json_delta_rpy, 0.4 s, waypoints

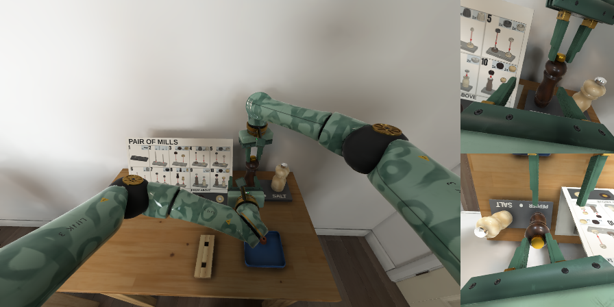R 604 -87 199, 0 -1 -100, -24 97 -1, 33. L 528 -46 154, 96 0 -27, 0 -100 0, 82. Base. Camera 152 0 602, 76 1 -65, 1 -100 0

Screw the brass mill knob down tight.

{"right": {"position": {"x": 0.2, "y": 0.6, "z": -0.9}, "rotation": {"roll": 0.2, "pitch": 0.5, "yaw": 52.2}}, "left": {"position": {"x": 0.3, "y": 0.1, "z": -0.2}}}
